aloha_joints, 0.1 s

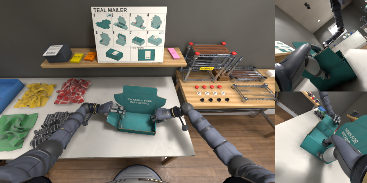R joints 14 30 -30 84 86 -65 -81, 437 -117 42, 3 29 -96, 4 96 29, 6, tips 16 37 124, 23 59 125, 6 58 124, -10 44 57, -22 42 50. L joints 25 23 -29 50 128 -92 -114, 458 111 105, -7 -84 -54, 7 54 -84, 90, tips 15 10 123, 24 -94 125, 6 -94 125, -10 -41 65, -21 -39 60. Torso joints 829. Base. Head 0 50. Camera 125 1 735, 64 0 -77, 0 -100 0
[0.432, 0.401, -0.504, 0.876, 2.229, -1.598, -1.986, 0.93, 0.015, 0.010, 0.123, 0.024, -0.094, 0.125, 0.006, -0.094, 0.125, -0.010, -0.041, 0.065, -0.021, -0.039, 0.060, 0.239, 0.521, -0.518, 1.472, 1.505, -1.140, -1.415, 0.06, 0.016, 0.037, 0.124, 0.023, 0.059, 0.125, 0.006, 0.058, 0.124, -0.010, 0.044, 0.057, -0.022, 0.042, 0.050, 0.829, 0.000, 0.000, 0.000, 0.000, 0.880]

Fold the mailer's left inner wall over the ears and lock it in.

[0.433, 0.374, -0.480, 0.837, 2.265, -1.649, -2.025, 0.92, 0.015, 0.008, 0.123, 0.024, -0.095, 0.125, 0.006, -0.095, 0.125, -0.010, -0.040, 0.067, -0.021, -0.039, 0.059, 0.240, 0.514, -0.520, 1.443, 1.509, -1.142, -1.428, 0.00, 0.015, 0.047, 0.121, 0.022, 0.054, 0.123, 0.005, 0.055, 0.122, -0.010, 0.043, 0.055, -0.022, 0.042, 0.050, 0.828, 0.000, 0.000, 0.000, -0.002, 0.878]
